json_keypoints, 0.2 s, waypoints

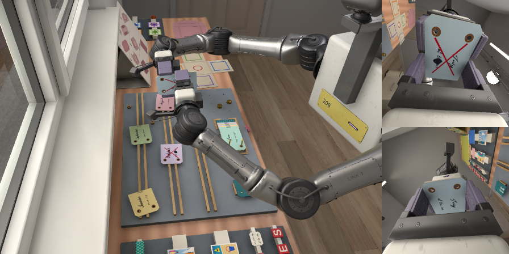R 591 -228 315, 26 96 -10, -10 -7 -99, 75. L 552 -200 317, -26 -96 9, 11 7 99, 75. Base. Camera 862 577 894, -30 -68 -66, -92 38 3
{"right": {"points": [560.4, -343.4, 326.3, 596.0, -224.5, 362.1, 586.7, -231.5, 267.4]}, "left": {"points": [582.4, -84.1, 305.9, 556.6, -196.2, 364.3, 546.5, -202.8, 270.0]}, "base": [0.0, 0.0, 0.000]}

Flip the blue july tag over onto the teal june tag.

{"right": {"points": [559.9, -344.1, 326.3, 595.2, -225.5, 359.3, 586.4, -231.8, 270.6]}, "left": {"points": [582.8, -84.3, 306.9, 557.4, -196.4, 370.9, 545.5, -202.8, 263.6]}, "base": [-0.1, -0.4, 0.000]}
